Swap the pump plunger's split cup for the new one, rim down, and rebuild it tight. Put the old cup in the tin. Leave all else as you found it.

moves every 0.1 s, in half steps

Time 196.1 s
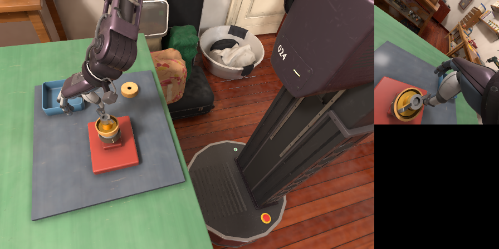C556 R450624339501600500400501498060t510500604i520573606m505572605r492534556l482533550e487551401

R498498440t498507500
R526498445t502507500e497500454
R551498464t505506500e499494474
R563498491t507503500e501488494
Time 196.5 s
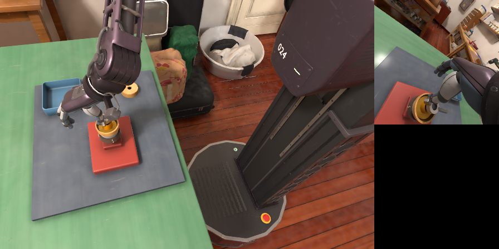C556 R455624331500600500400500498049t508511604i520573606m505572605r492534556l482533550e486551393

R559500522t508499501e502492520
R539500546t507496501
R512500557t504493501
R482500554t501493500
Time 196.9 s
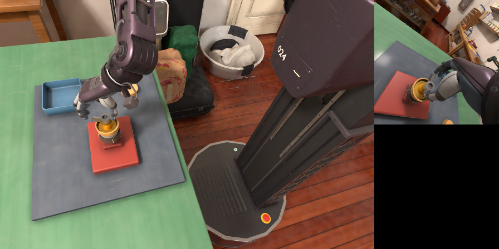C556 R460624339500600500400500498051t519509605i520573606m505572605r492534556l482533550e487550400

R457500535t497494500
R443500508t494497500
R448500479t493501500e497500476
R465498453t494505500
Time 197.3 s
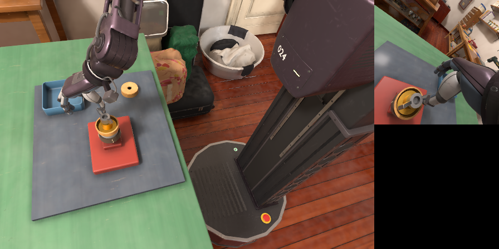C556 R450624340501600500400501498060t512500604i520573606m505572605r492534556l482533550e487550401

R494496440t497506500
R524496441t501507500
R546498461t504506500
R563498487t507503501
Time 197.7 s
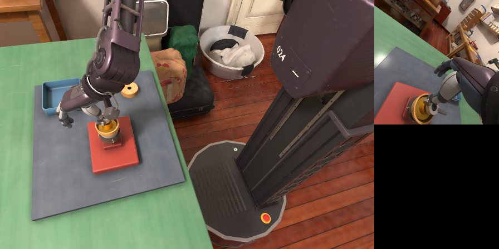C556 R455624331500600500400500498050t507510604i520573606m505572605r492534556l482533550e486551393

R560500516t507500501e502488516
R545500543t507496501
R518500556t505494500
R486500556t502493500
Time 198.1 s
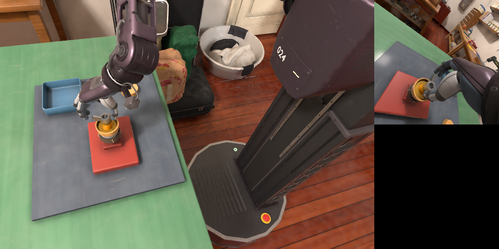C556 R461623337500600500400500498050t517510605i520573606m505572605r492534556l482533550e487549399

R458500539t498494500
R443500512t495496500
R446498482t494500500
R461498456t494504500e495500456
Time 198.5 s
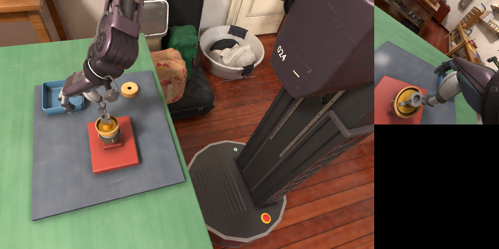C556 R451624340501600500400501498061t513499604i520573606m505572605r492534556l482533550e487550402

R488498443t496507500
R518498442t500508500
R543498455t503507501
R562498481t506505501
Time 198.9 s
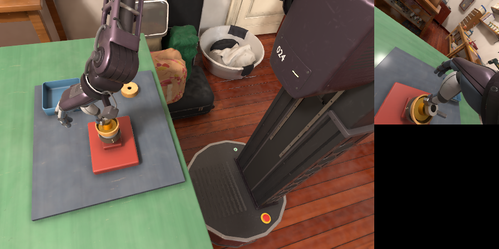C556 R453623331500600500400500498051t507508604i520573606m505572605r492534556l482533550e486550393

R562500512t507501501
R546500539t506497500e502490536
R518500552t502497500e503490548
R493500547t499497500e504490542
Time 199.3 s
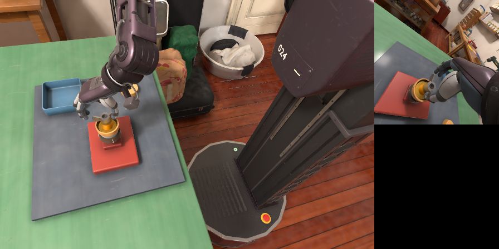C556 R461623338500600500400500498052t514508605i520573606m505572605r492534556l482533550e487549399

R479500532e503500532
R476498517e502502520
R483498506e501502510
Re500500502
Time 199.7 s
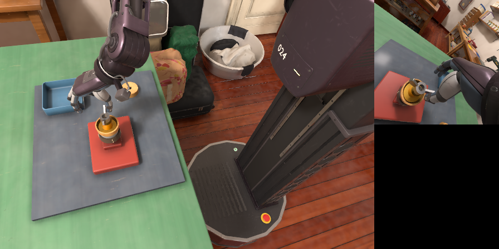C556 R456624342501600500400501498053t513506605i520573606m505572605r492534556l482533550e487549403

R500498500
hold
hold
R514500497t500503500i500497500m500496500
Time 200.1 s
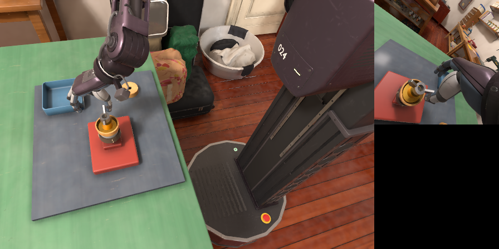C556 R457623342500600500400500498053t513507605i520573606m505572605r492534556l482533550e487549403

R523500491t500504500m500495500
R531500485t500504500i500497500m500495500
R530500479t500504500i500496500m500495500
R526502477t500504500i500496500m500495500
